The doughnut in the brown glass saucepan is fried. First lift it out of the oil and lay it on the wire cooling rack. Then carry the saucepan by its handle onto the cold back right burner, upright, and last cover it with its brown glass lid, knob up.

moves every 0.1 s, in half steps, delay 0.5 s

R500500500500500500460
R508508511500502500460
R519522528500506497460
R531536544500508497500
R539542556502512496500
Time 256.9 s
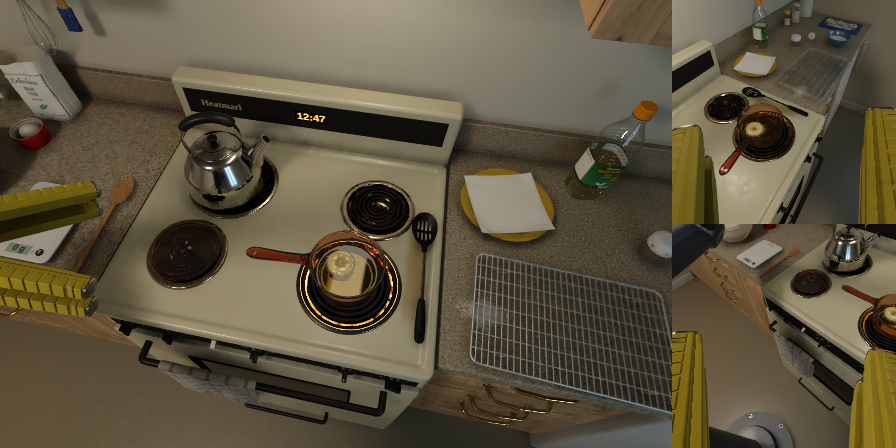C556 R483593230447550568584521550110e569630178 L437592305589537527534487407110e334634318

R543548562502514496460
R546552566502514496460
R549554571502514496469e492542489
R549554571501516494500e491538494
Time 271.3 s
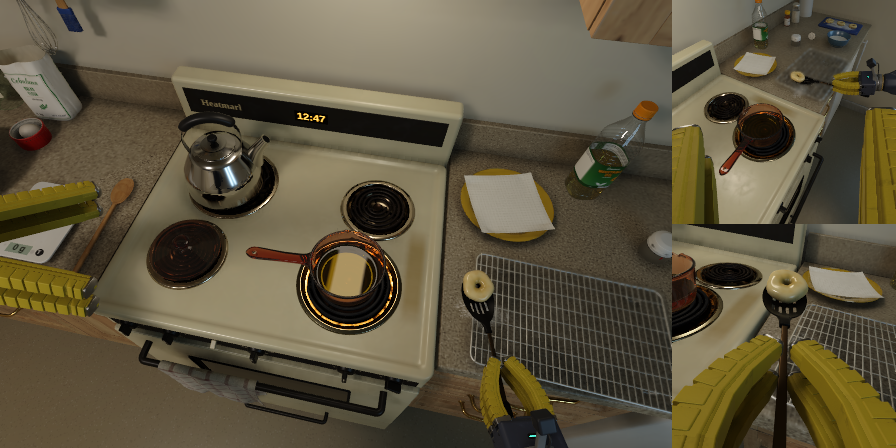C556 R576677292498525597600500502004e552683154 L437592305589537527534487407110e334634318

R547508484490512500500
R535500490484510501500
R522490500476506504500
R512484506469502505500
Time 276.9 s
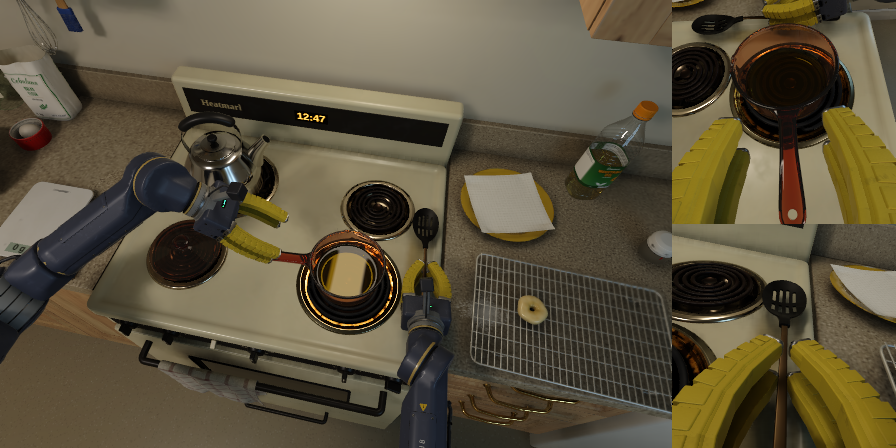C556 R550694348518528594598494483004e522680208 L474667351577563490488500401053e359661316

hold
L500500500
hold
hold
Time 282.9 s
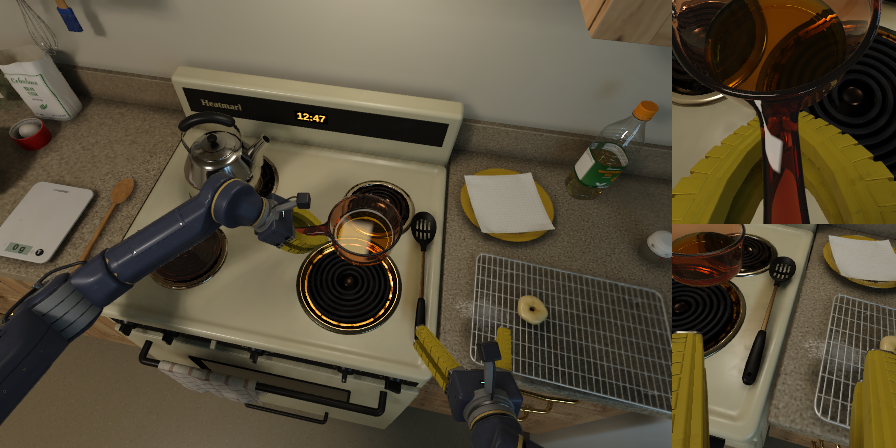C556 R555668303503550587600500497110e556670172 L494686366568572511517499401000e383664315

L524498537504480495500e540496494
L518502529504486495500e531494495
L513506518503490493500e518496497
L507510510503494493500e504500499
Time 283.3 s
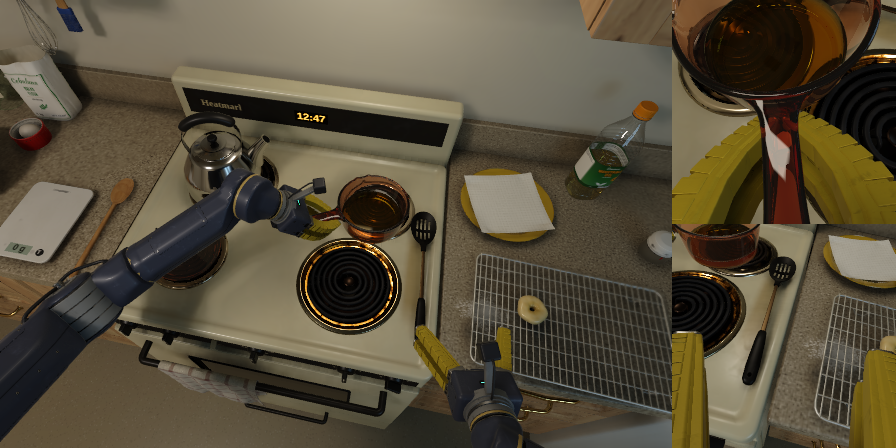C556 R555668303503550587600500497110e556670172 L501686376565572523535499406000e393662315

L503512505e499502498
L500512500
L497510500
L499506498505500497500
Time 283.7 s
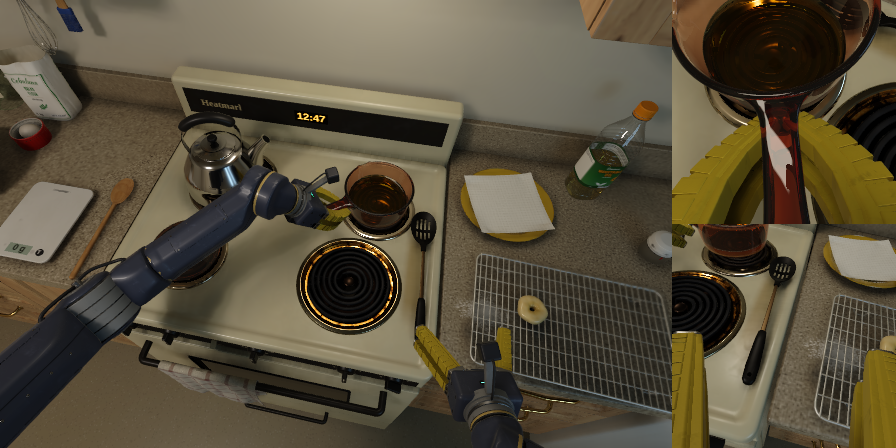C556 R555668303503550587600500497110e556670172 L505688383562572531546498411000e400660314

L500504500503500500540
L502500499503500500500
hold
hold
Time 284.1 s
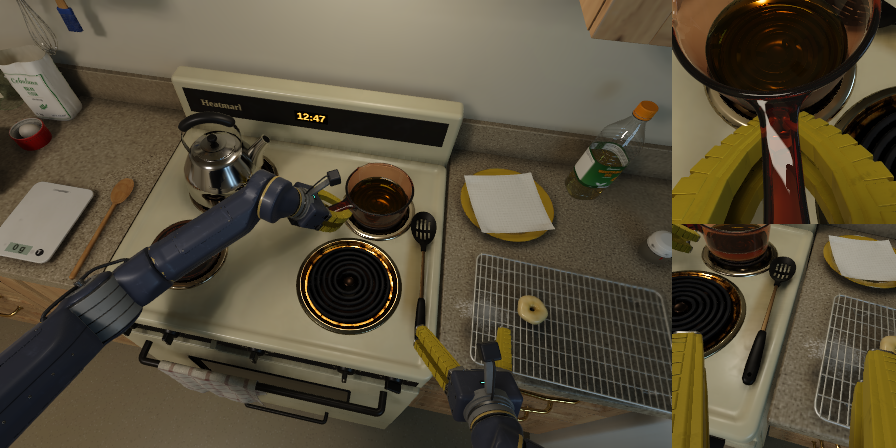C556 R555668303503550587600500497110e556670172 L506692383562572532547498411000e400661314

hold
hold
hold
hold
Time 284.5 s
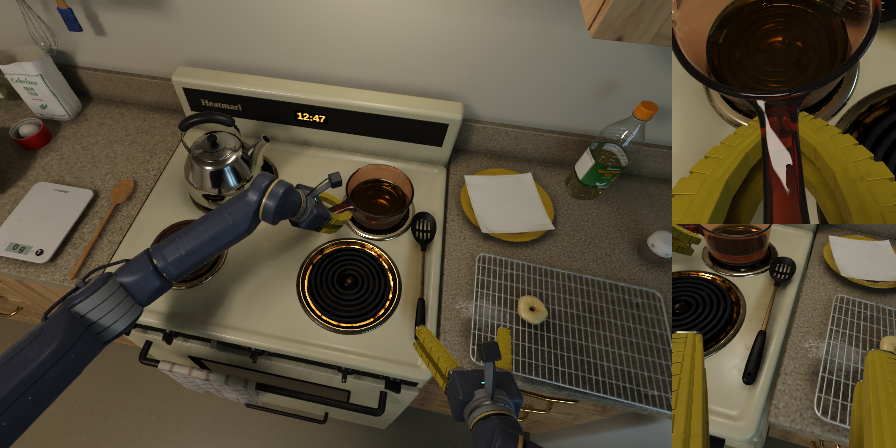C556 R555668303503550587600500497110e556670172 L506692383561572533547500412006e401661314

hold
hold
L496484498
L492464496
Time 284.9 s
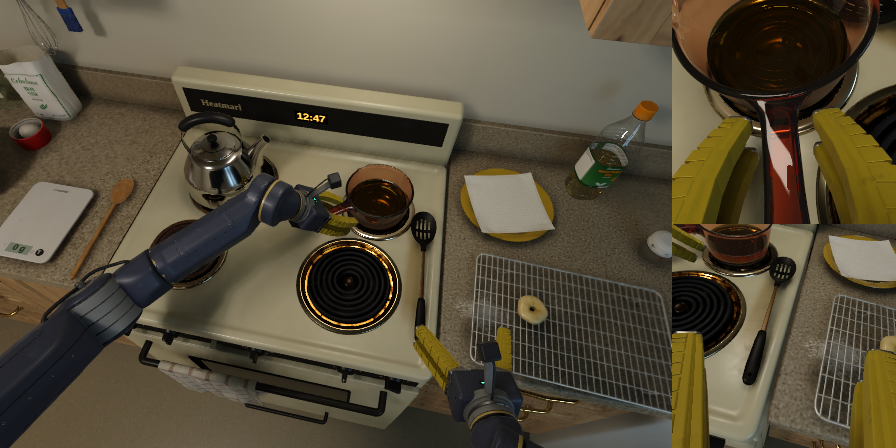C556 R555668303502550587600500497110e556670172 L506692383562571533547500412047e400661313

L487448495
L483444493
L473444489499500498500
L462450487500500497519
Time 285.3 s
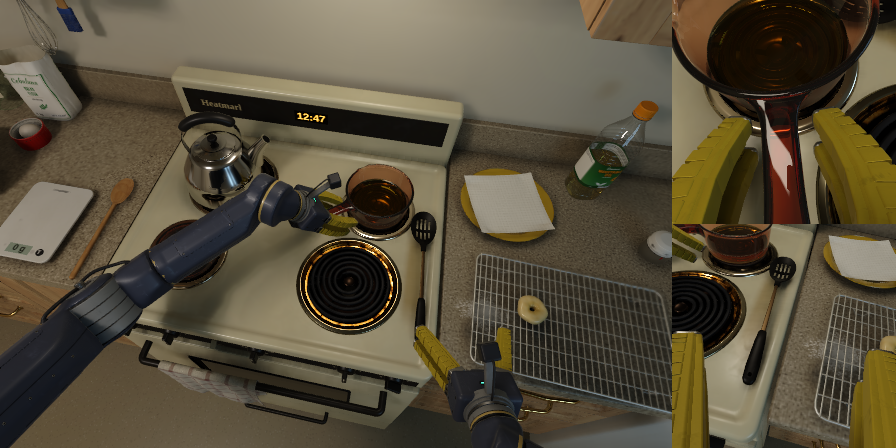C556 R555668303502550587600500497110e556670172 L506691383562571533547500412047e400661314

L447462483501500494500
L434474478504502492500
L420484476505502489500e405530493
L412490476505500489500e398534486
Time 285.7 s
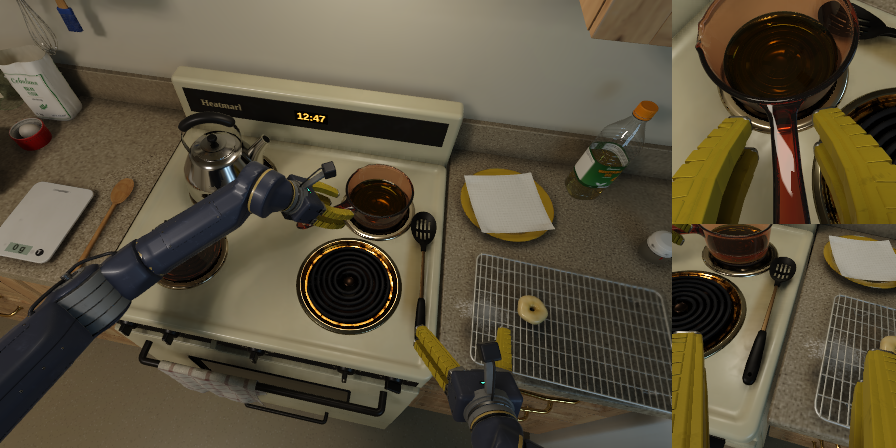C556 R555668303502550587600500497110e556670172 L502679381562571533547500412047e394657317

L410492475505500489500
L408492474504502488500
L408494474505502487500
L407494475506500488500
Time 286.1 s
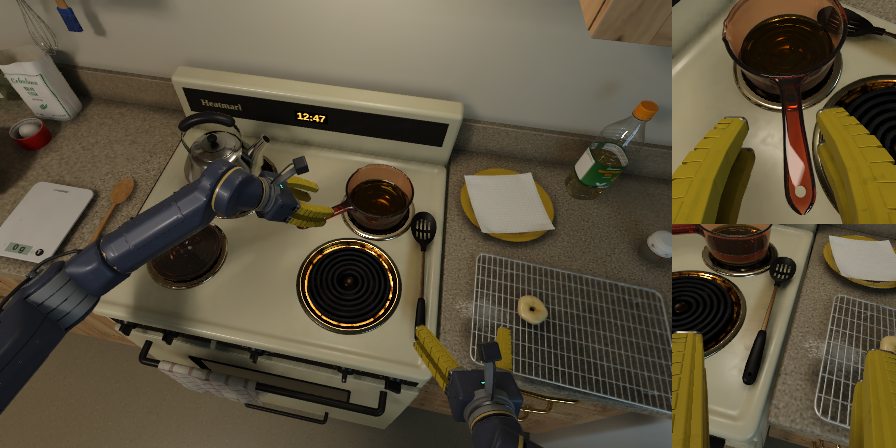C556 R555668303502550587600500497110e556670172 L487672377566566535547501412065e376660317

L406494473505500489500
L408492474505502489500
L408492474505502487500
L408494474505500487500
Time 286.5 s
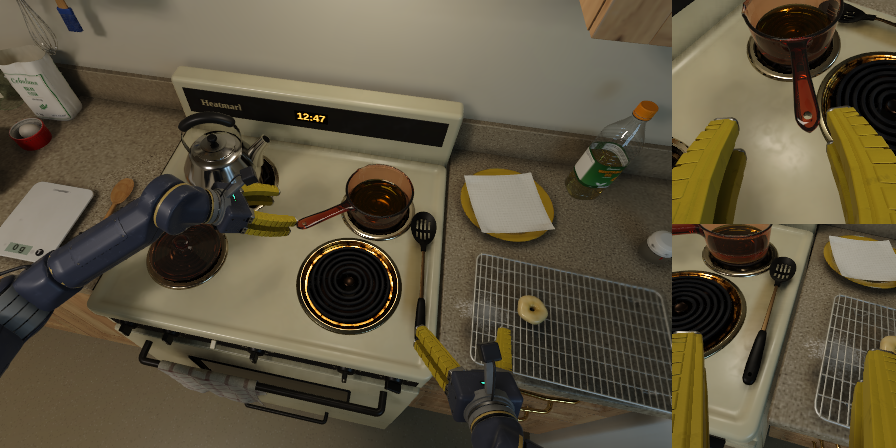C556 R555668303502550587600500497110e556670172 L468671371571559538547500412067e352665312

L409496478505500489500e403486448
L411498484504502492500
L411502491504502492500
L411508499503500493500
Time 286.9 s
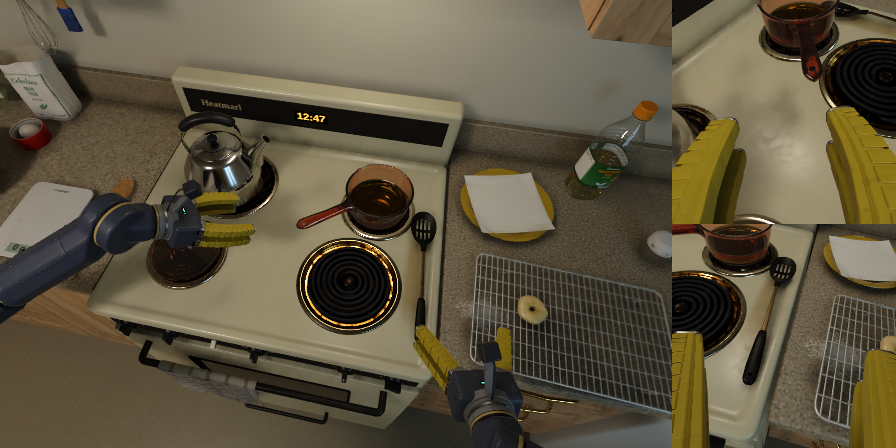C556 R555668303502550587600500497110e556670172 L447669365576551541547500412067e329665304

L421512506
L436514513
L453512513
L468508510
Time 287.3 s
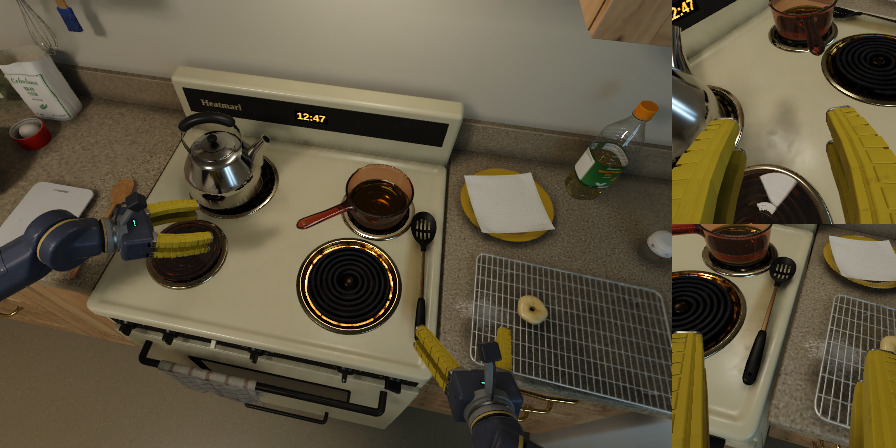C556 R555668303502550587600500497110e556670172 L427668361579544542547500412067e308660292

L483504504
hold
hold
L505514504500500500490
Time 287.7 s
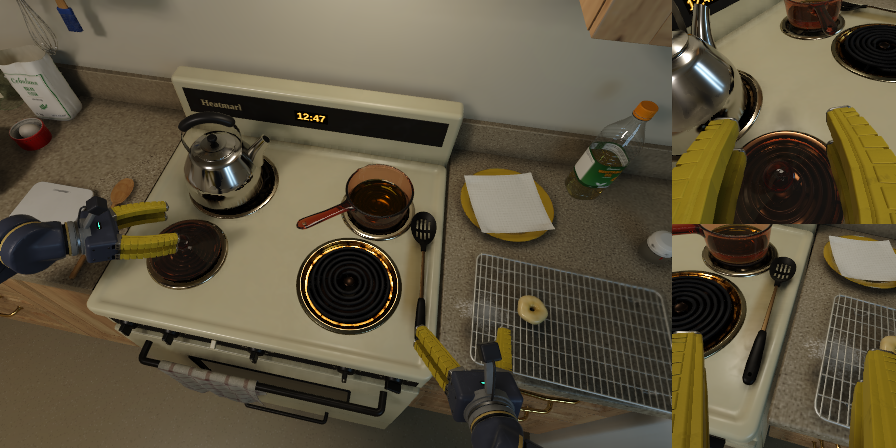C556 R555668303502550587600500497110e556670172 L413671362580542542547500412067e297653285

L511530505
L515540507
L515544507
L513544508
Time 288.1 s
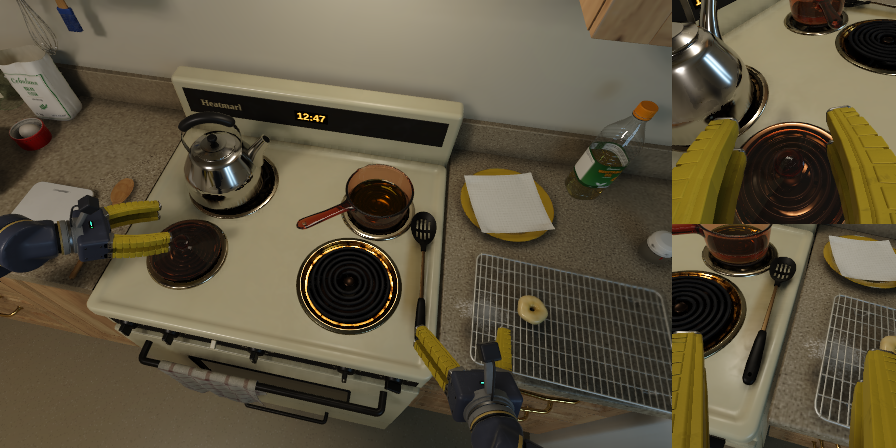C556 R555668303502550587600500497110e556670172 L411671363580543542547500412067e296653284

L513542508
L510532508
L508524504
L504516502
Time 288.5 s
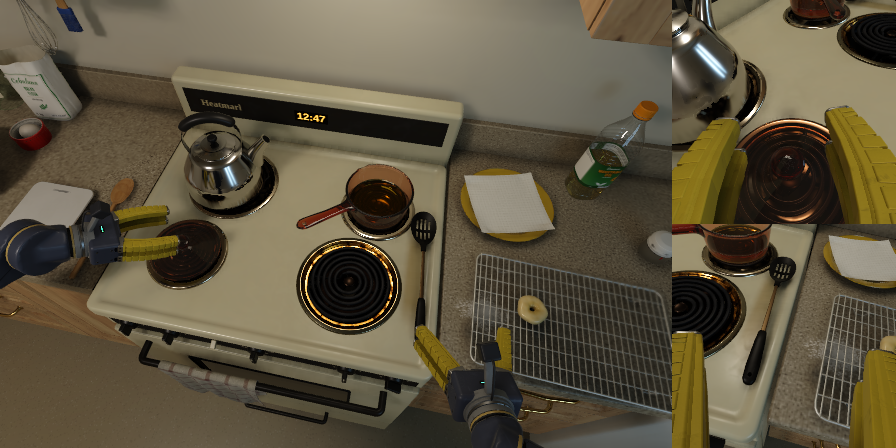C556 R555668303503550587600500497110e556670172 L414679364580542542547500411058e300658285

L501508502
hold
hold
L502500499500500500460
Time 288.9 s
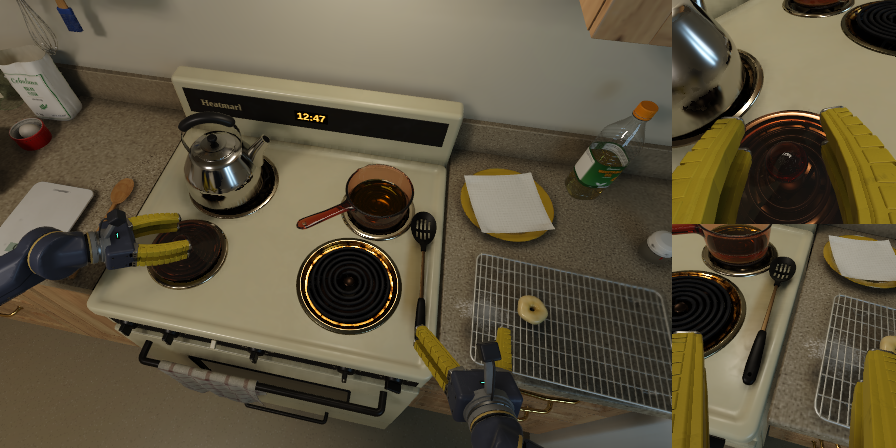C556 R555668303503550587600500497110e556670172 L416686366580542542546500411058e303663285

L502500499500500500460
L500500500500500500460
hold
L500500500500500500460
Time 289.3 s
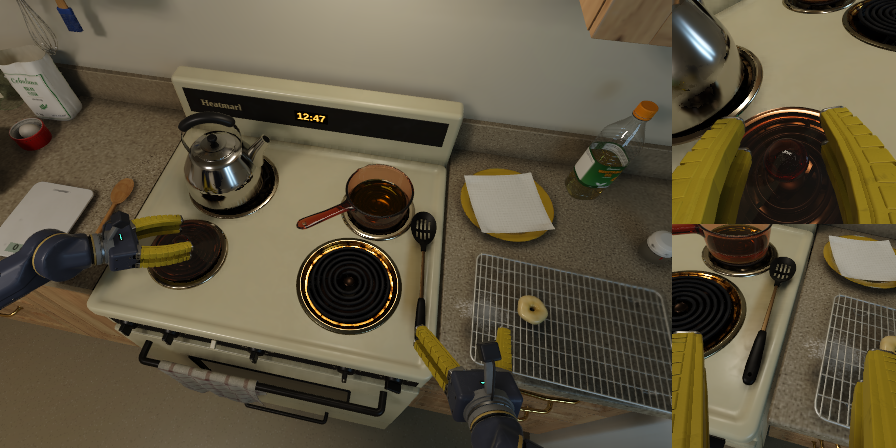C556 R555668303503550587600500497110e556670172 L416687366580542542547500412058e303664285

L500500500500500500463
L500498500
L500490500
L500478500
